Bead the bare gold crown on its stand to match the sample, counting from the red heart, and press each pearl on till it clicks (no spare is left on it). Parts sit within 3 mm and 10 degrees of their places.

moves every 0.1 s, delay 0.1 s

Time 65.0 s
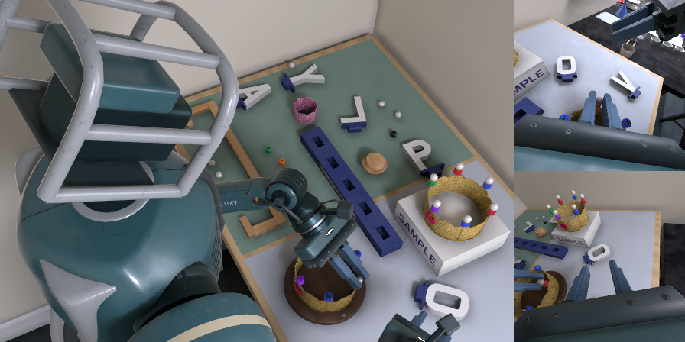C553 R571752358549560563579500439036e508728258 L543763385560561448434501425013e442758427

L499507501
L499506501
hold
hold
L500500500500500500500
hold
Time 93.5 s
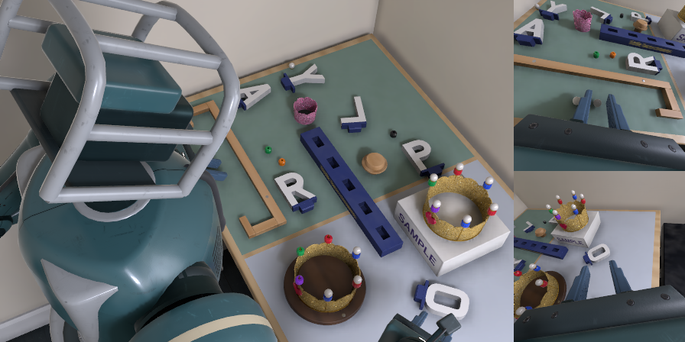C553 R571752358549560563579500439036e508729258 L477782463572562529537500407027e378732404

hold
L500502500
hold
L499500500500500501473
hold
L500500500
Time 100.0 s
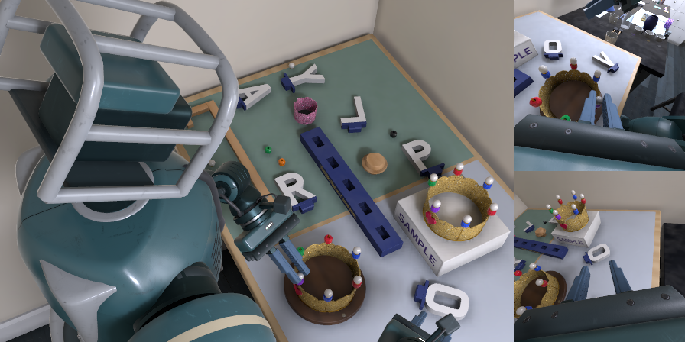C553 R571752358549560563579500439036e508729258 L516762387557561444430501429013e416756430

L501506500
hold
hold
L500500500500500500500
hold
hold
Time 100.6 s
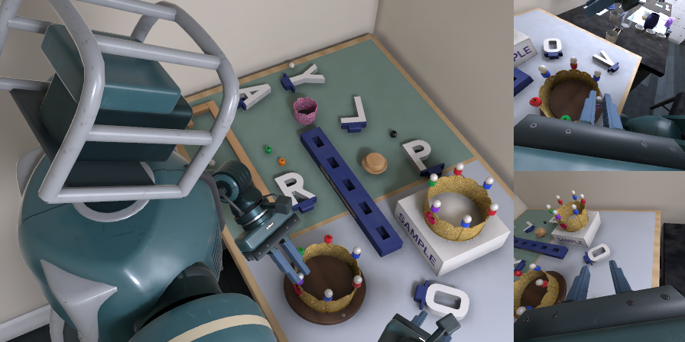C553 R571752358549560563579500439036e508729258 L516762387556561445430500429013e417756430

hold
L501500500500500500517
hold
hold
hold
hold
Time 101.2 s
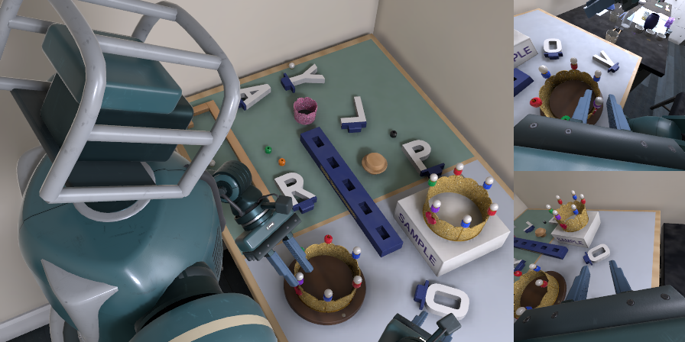C553 R571752358549560563579500439036e508729258 L517762387556561445430500429030e417756430

L500498500501500501500
L499495501
L499487507501499501500
L498481516500498501500
L497486530500493501500
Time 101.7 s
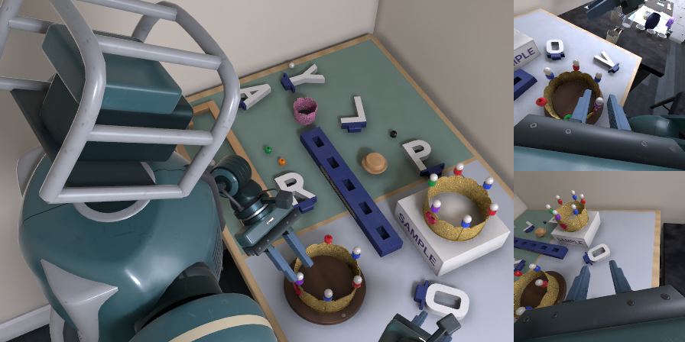C553 R571752358549560563579500439036e508729258 L516757390556563446431500428030e419756432

L496498544500486500500
L496506551500482500500e470492502
L496508553500481500500e471491499
L496509553500481500500e474491498
L495509553500481500500e477492497
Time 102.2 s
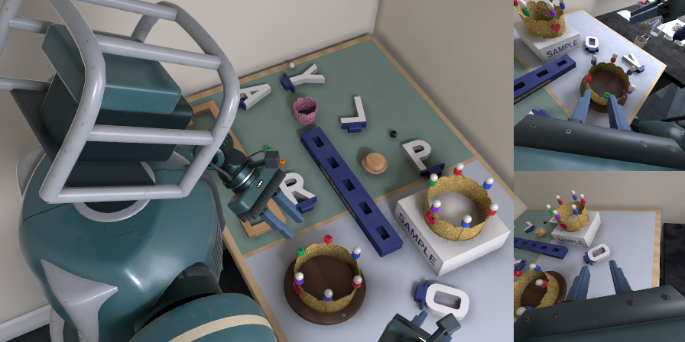C553 R571752358549560563579500439036e508729258 L514759419571563467458500409030e407752434

L495509553500481500500e481493494
L495509553500481500503e486494493
L495508554500481500500e490496493
L494508554500481500500
L491509553500481500500
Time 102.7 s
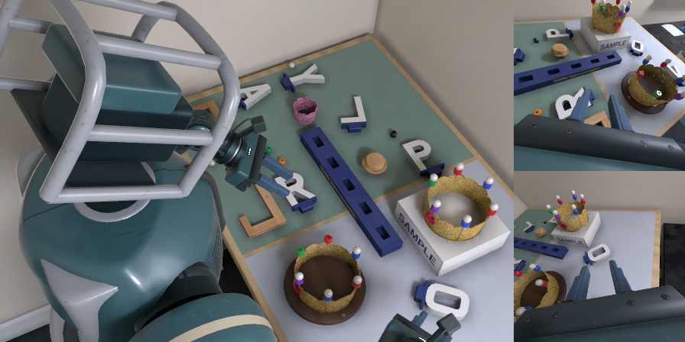C553 R571752358549560563579500439036e508729258 L512763444577563490488499401033e399749432

L487509551501481500500
L479509546501481500500
L469509540500481500500
L460508530500481500500
L454507520500481500500
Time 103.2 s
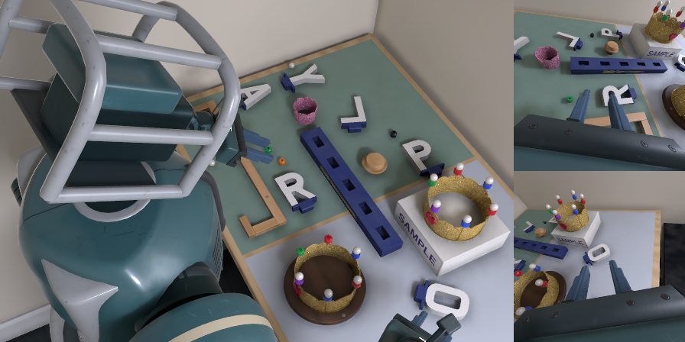C553 R571752358549560563579500439036e508729258 L498767467576563517522500402033e392746422

L450506512500481500500
L449506508500481500500
L456510506500485501500
L466516504500490501500e492483468
L480518502501495500500e500492478
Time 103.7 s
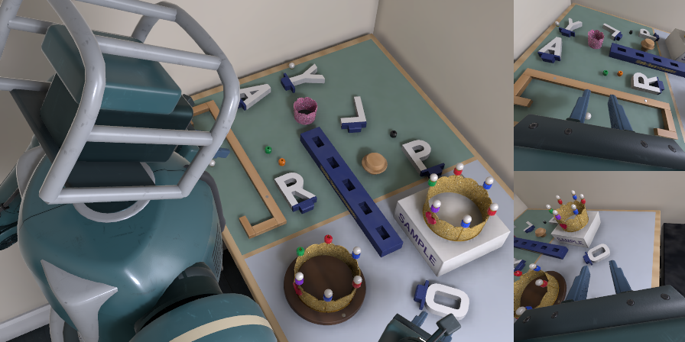C553 R571752358549560563579500439036e508729258 L475772471568563537548500412033e382735400

L491516501e505500486
L498509500
L500503500
hold
hold
L501504500
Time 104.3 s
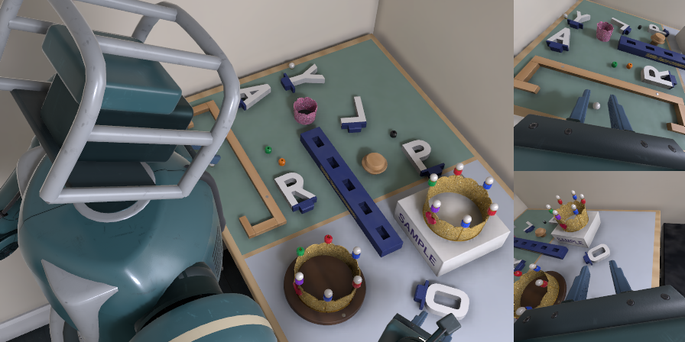C553 R571752358549560563579500439036e508729258 L472776471568563539550500413033e383735397

L501509500
L500513500
L500515500
L500513500
L500510499
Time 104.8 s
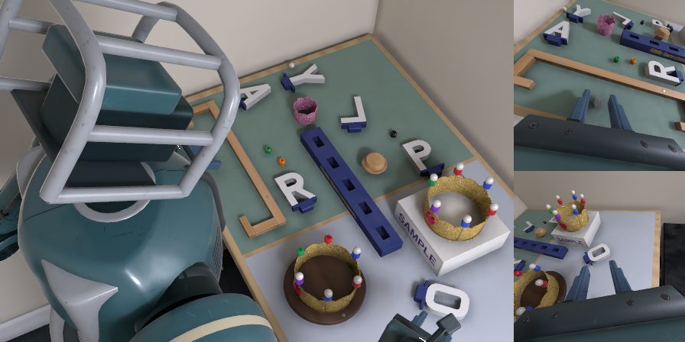C553 R571752358549560563579500439036e508729258 L473783471568563539550500413033e383736397

hold
L500502500
hold
L500500500499500500467
hold
hold
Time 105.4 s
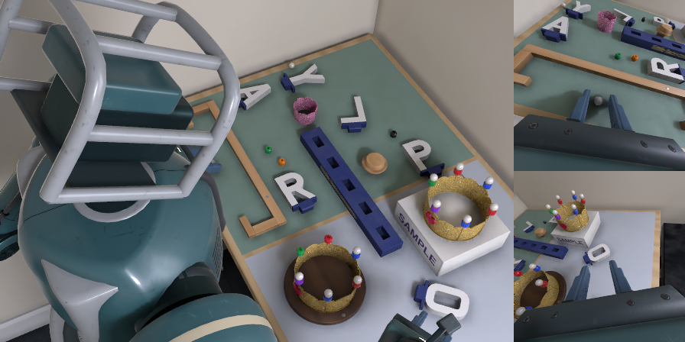C553 R571752358549560563579500439036e508729258 L473784471568563538550500413025e383736397

hold
hold
hold
L500497500
L500492500
L504485498
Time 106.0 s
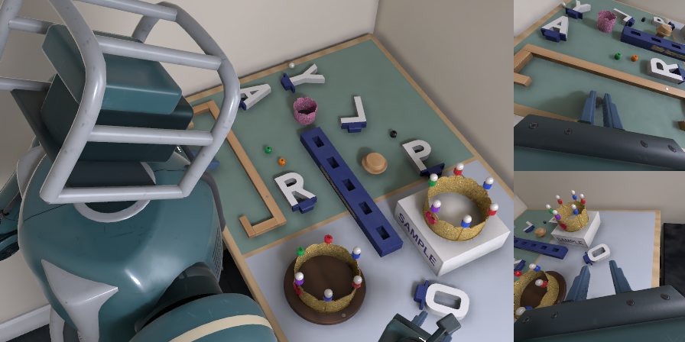C553 R571752358549560563579500439036e508729258 L473783471568563538550500413014e383736397

L512478494500502500500
L522478488501507500500
L532483481501513500500
L539488477500517500500
L540490475499519500500
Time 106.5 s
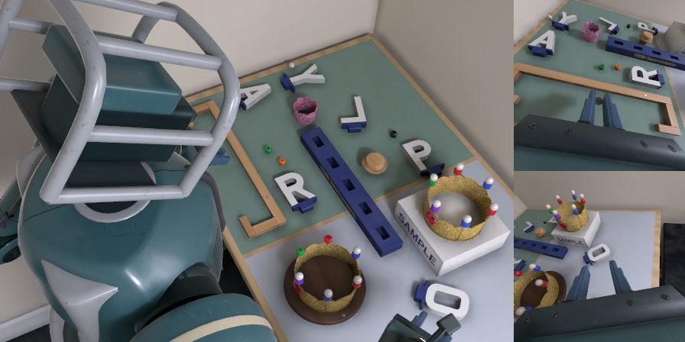C553 R571752358549560563579500439036e508729258 L483774465572563530538500407014e387741401

L540490475500520500500
L539490475500519500500
L538490474500519500500
L536489472500519500500
L533488468500519500500
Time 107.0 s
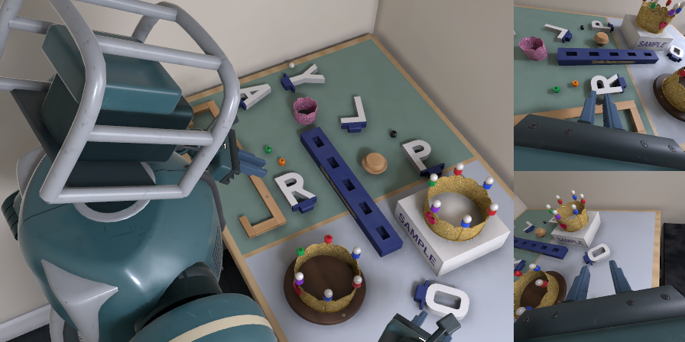C553 R571752358549560563579500439036e508729258 L504769451578563503504500400014e396749419

L529488464500519500500
L524487461500519500500
L518487459500519500500
L512486456499519500500
L506487454499519500500
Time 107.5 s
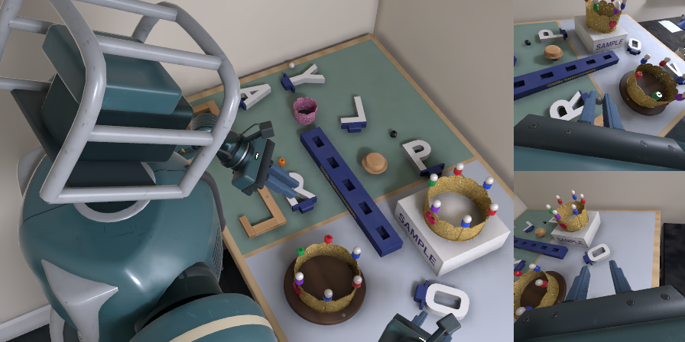C553 R571752358549560563579500439036e508729258 L517762431574563477470500405014e408754430

L503487454500519500500
L501487453500519499500
L500489456500517500500
L500492461500514500500
L500498473499510500500
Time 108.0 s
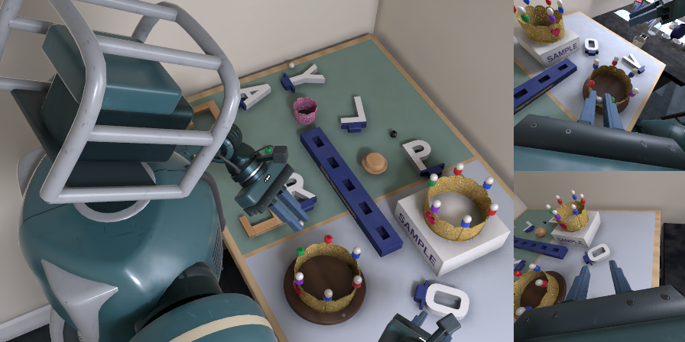C553 R571752358549560563579500439036e508729258 L518756407563563455441500419014e418756434

L500505486e501501494
L500508495
L500505499
hold
hold
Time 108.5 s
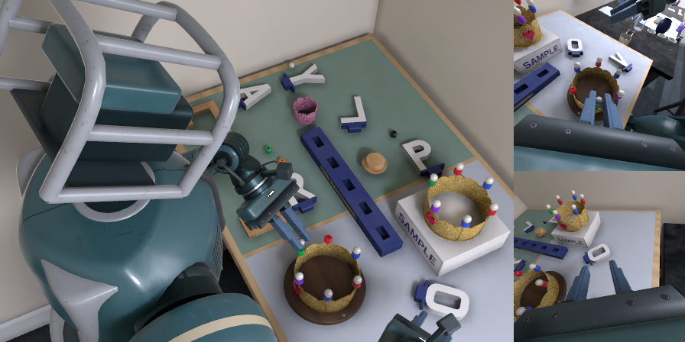C553 R571752358549560563579500439036e508729258 L518758402560563450436500423014e418756432

hold
hold
L500502501
L500504501
L500505500
L501504500
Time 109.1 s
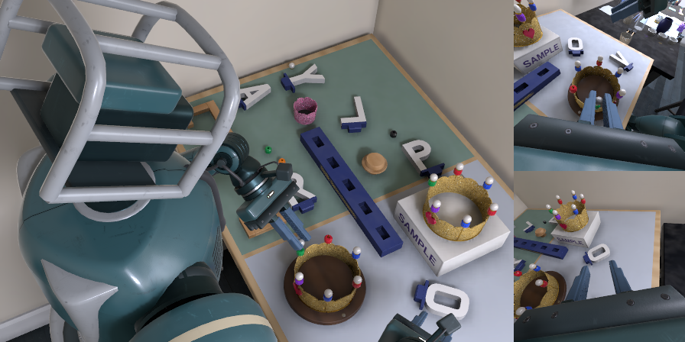C553 R571752358549560563579500439036e508729258 L518759402560563450436500423014e417756432

L501503500
L500503500
L500504500
L500504500
L500504500
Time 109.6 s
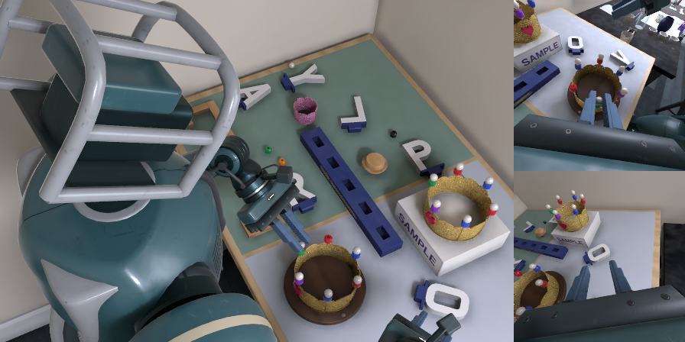C553 R571752358549560563579500439036e508729258 L518761402560563450436500423014e416756432

L500503500
L500503500
hold
hold
hold
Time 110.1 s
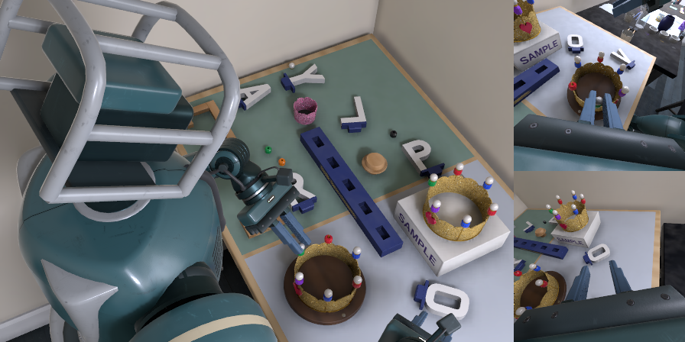C553 R571752358549560563579500439036e508729258 L518762402560563450436500423014e416755432

L500502500
L500505500
L500507500
L500509500501500501500
L500512500
L500513500
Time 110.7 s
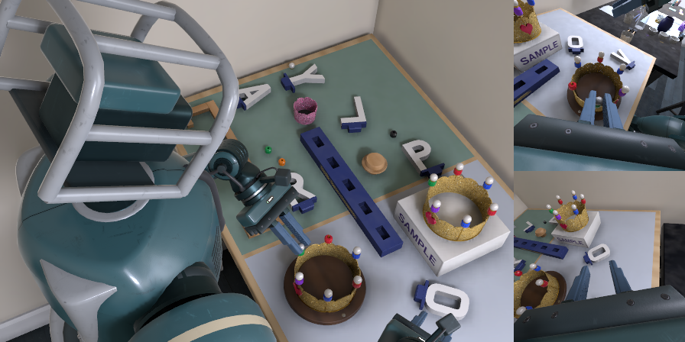C553 R570752358549560563579500439036e508729258 L518762402561561450436501423014e414755432

hold
hold
L500511500
L500509500
L500507500
L500506500
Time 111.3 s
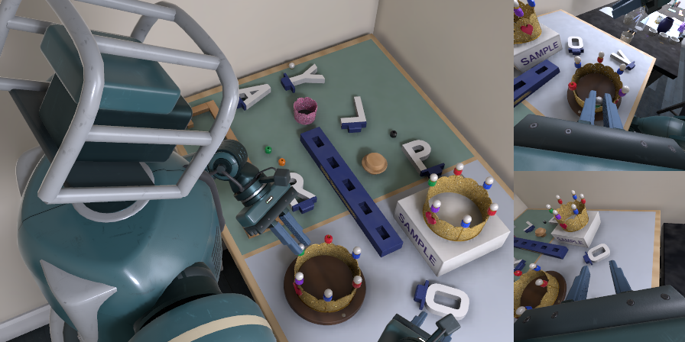C553 R571752358549560563579500439036e508729258 L518762402561561450436500423014e414755432

hold
hold
L500500500500500500500
hold
hold
hold
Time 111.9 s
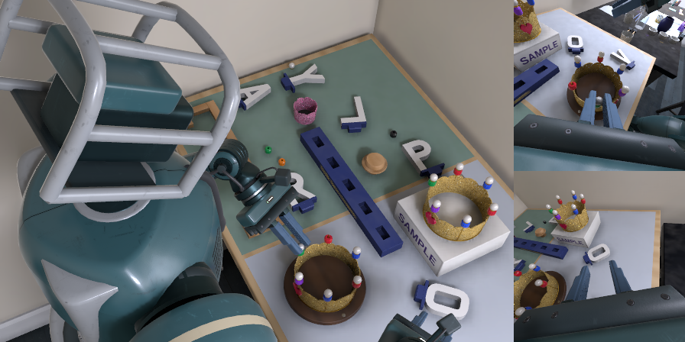C553 R571752358549560563579500439036e508729258 L518762402561562450436500423014e415755432

L500500500500500500516
hold
hold
hold
L500499500
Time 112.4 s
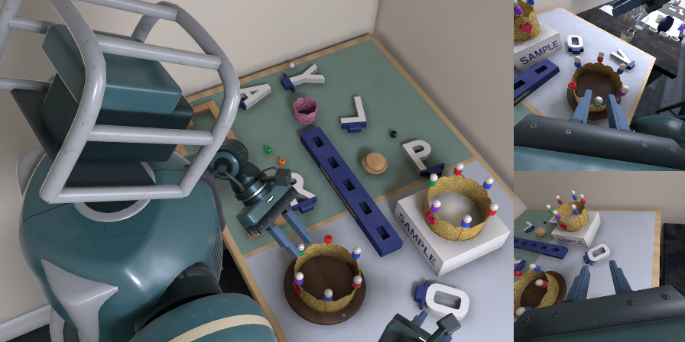C553 R571752358549560563579500439036e508729258 L518762402561562450436500423030e415755432

L500496500501500501500
L501489503
L502478508
L505475520500497501500
L511485538500491501500
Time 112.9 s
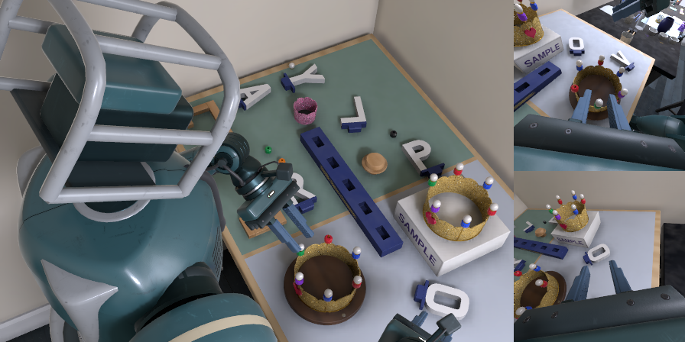C553 R571752358549560563579500439036e508729258 L518756405560563451437500423030e420756436

L515497552500485502500e507499509
L516502557500482502500e506500506
L516504557500482502500e507500505
L516505558501481502500
L516504558501481502500
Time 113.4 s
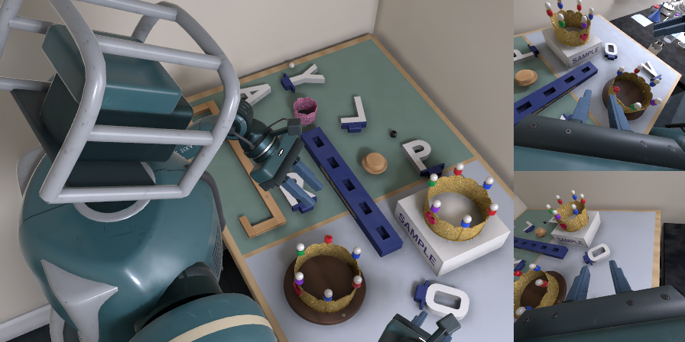C553 R571752358549560563579500439036e508729258 L526754432569565469461498408030e424755440

L515504558501481502500
L515504558500481502500
L514504558500481502500e518500506
L514504558501481502500
L514504557501481502500
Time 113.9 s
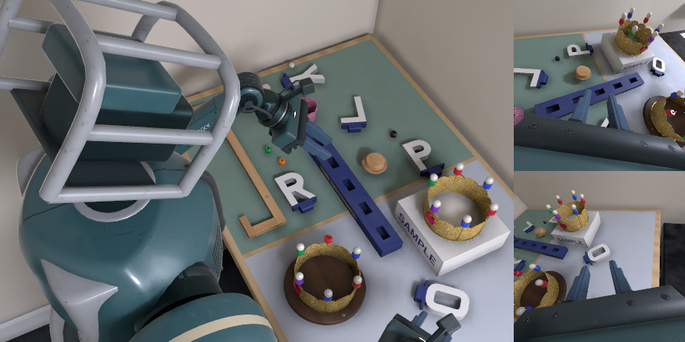C553 R571752358549560563579500439036e508729258 L535756463573568494494498400030e433755445

L514504558501481501500
L513504558501481501500
L510504557501481502500
L506504555501481502500e522494508
L501505549500481502500e516494508
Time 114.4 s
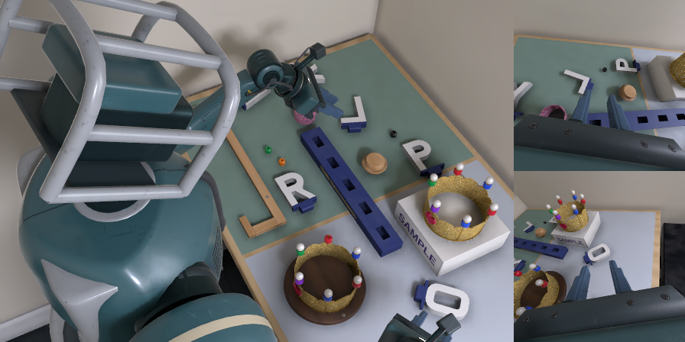C553 R571752358549560563579500439036e508729258 L541759496568570522532499405030e445751450

L498505538500481501500e506493512
L495504530500481501500e499493514
L493503527500481500500e492489523
L493504525499481500500e484480537
L491505525499481500500e481471544
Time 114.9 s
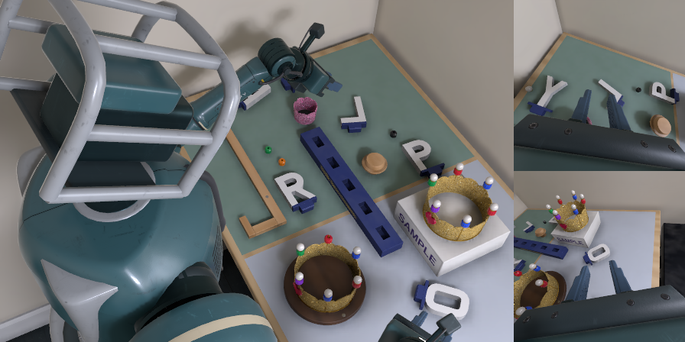C553 R571753358549560563579500439036e508729258 L539761512556571541560499420030e443745462

L489505524499481501500e485468541
L487505524498481501500e491468535
L486505524498481500500e496471528
L485505523499481500500e500475522
L485505522499481500500e503480516
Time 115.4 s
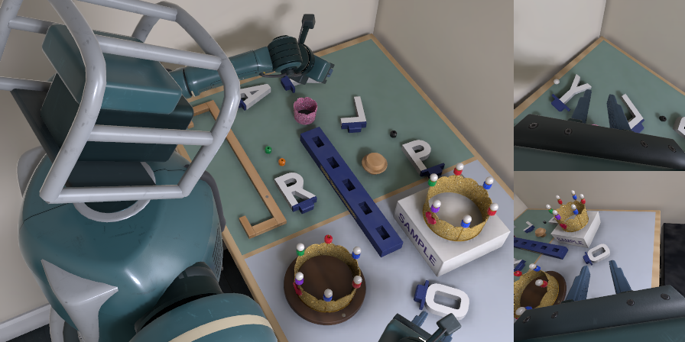C553 R571752358549560563579500439036e508729258 L532763526536573559586499448030e439730479

L485505522499481500500e506483512
L484505522499481501500e509486509
L484504522499481501500e511489507
L485505522498481501500e512491504
L485508522499482500500e513493503
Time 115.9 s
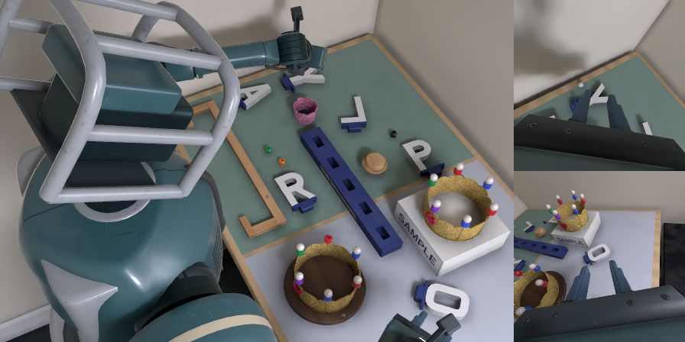C553 R571752358549560563579500439036e508729258 L524766538513574566598500481030e444723483

L486513522499485500500e512493502
L489522522e509493503
L493525520e507493503
L496521513e506497502
L499513506500500500500e505499500
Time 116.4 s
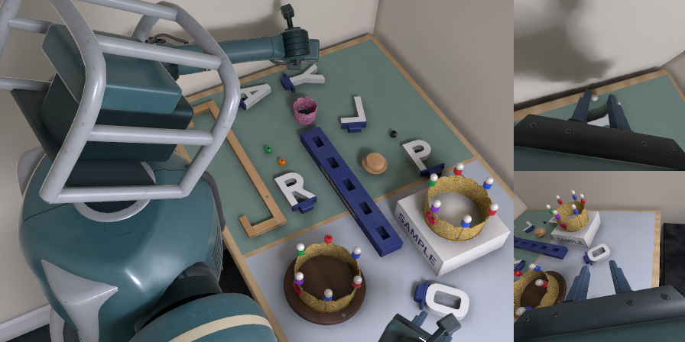C553 R571752358549560563579500439036e508729258 L519775548503574567600500495030e449720484

L501506501e503500500
hold
L500500500
hold
L500501501
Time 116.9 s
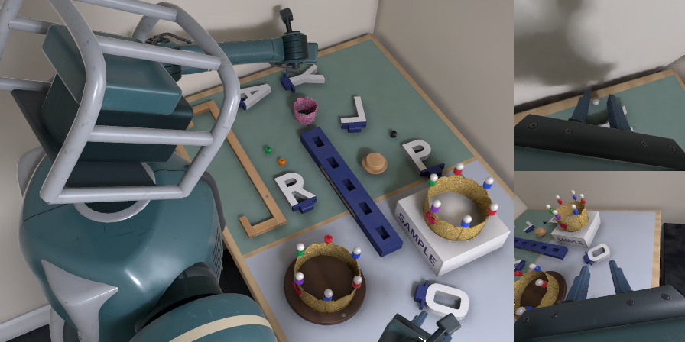C553 R571752358549560563579500439036e508729258 L519777549503574567600500495030e450720484

L499505502
L499509502e502498500
L498512502e503498500
L499511501e503499500
L500511500e503500499
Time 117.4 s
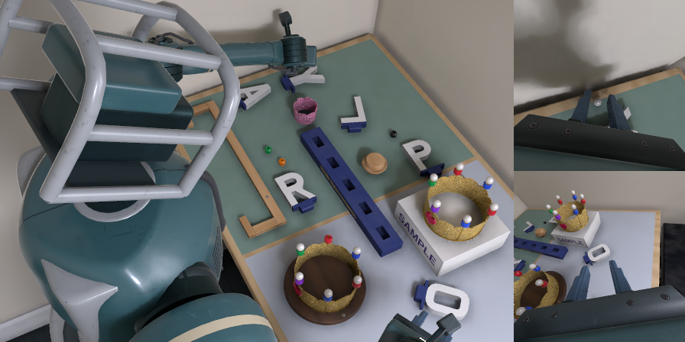C553 R571752358549560563579500439036e508729258 L518782550503574567600500495030e451719484

L500507500e503499500
L500504500
L500501500
hold
L500500500500500500470
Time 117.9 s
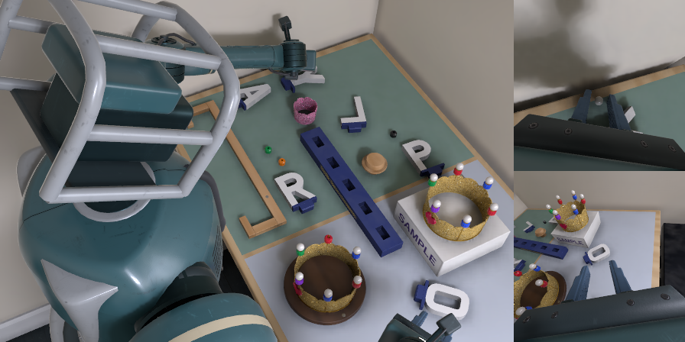C553 R571752358549560563579500439036e508729258 L518784550503574567600500495030e452719484

L500500500
hold
hold
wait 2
L500498500
L500493500
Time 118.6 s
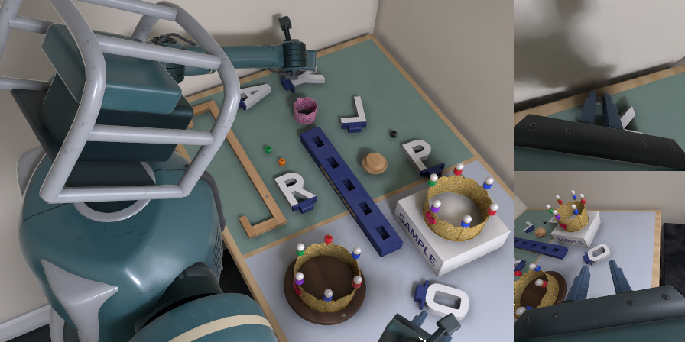C553 R571752358549560563579500439036e508729258 L518784550503574567600500495013e452719484

L501485499e496489507
L502474496e493484510
L505468490500502500500
L512470479500507500500
L518477470500512501500
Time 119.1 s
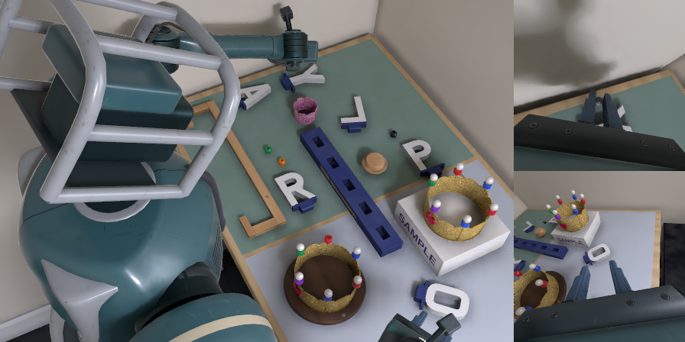C553 R571752358549560563579500439036e508729258 L520772547505574567600500493013e447713488

L521483466500516501500
L521486466500518500500
L521488466500519500500
L521488465500519500500
L522488464500518500500
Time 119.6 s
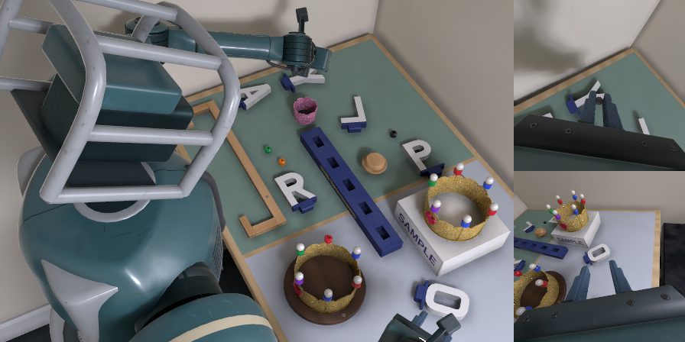C553 R571752358549560563579500439036e508729258 L531763529525574562593500463013e443711490

L521488464499518500500
L520489464499519500500
L518489463500519500500
L516489462500519500500e499495502
L514490460500519500500e500494502
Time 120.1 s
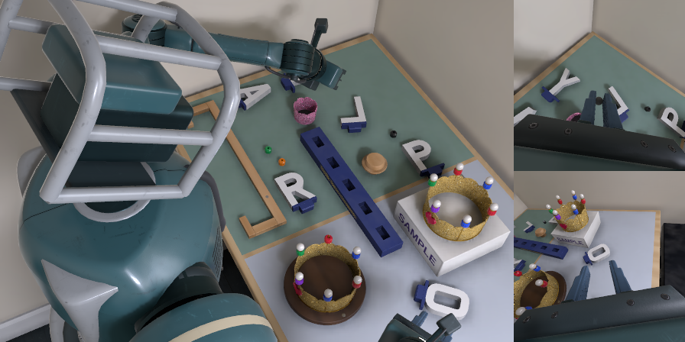C553 R571752358549560563579500439036e508729258 L541757509544574550575500434013e443709490

L512491460500518500500
L509493458500518500500
L508493457500519500500
L505493455500519500500
L502494454499518500500
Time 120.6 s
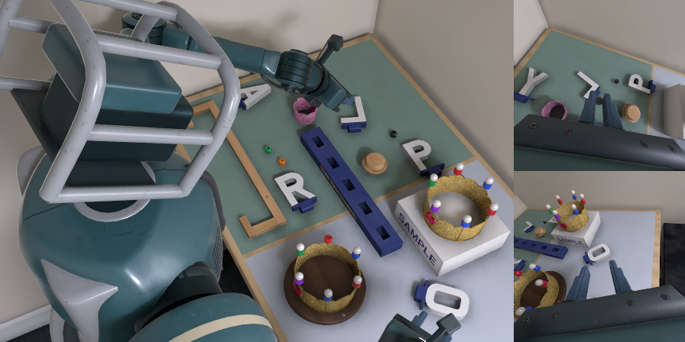C553 R571752358549560563579500439036e508729258 L547753487558574533548501412013e443708491

L499496454499518500500
L497497454500519500500
L495498454500519500500
L493499453499519500500
L491500453500519500500
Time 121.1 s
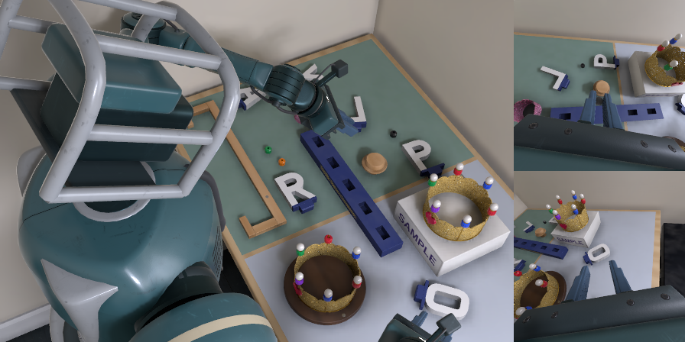C553 R571752358549560563579500439036e508729258 L545751460566574509513500401013e442709490

L489500454500518500500
L489500454500518500500
L489500454499519500500
L489500454499519500500
L489500454500519500500
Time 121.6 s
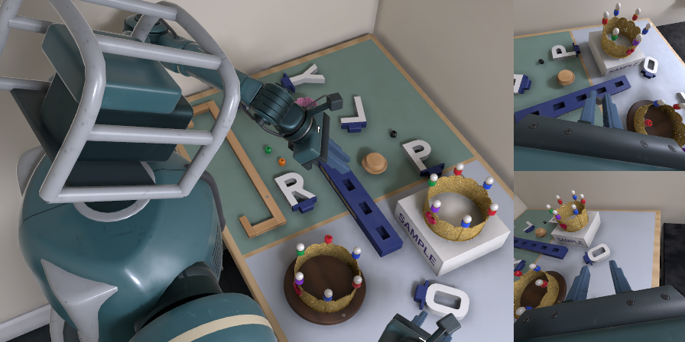C553 R571752358549560563579500439036e508729258 L540751438566574488482500402013e444711490

L488500454500518500500
L488499454500518500500e514503497
L489502457500517500500
L491508464500512500500
L493514473499507500500
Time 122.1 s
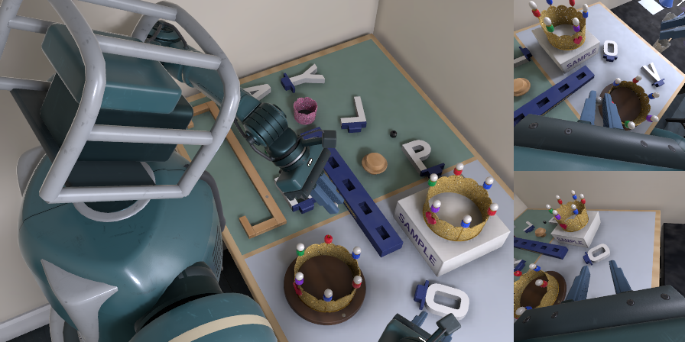C553 R571752358549560563579500439036e508729258 L533753413558574467451500413013e451714487

L496515486
L499512496500501500500
L500506500
hold
hold
